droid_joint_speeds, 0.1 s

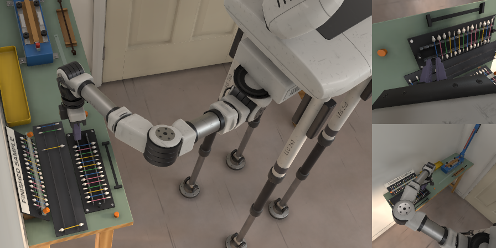R joints -8 104 97 97 85 99 114, 674 -268 852, 12 31 -94, 33 88 33, 11. Torso joints 548. Camera 1195 551 2441, -44 -34 -83, -77 62 15

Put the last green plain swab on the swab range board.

[0.48, -0.07, 0.08, -0.75, 0.05, 0.04, 0.28, 0.89, 0.000]
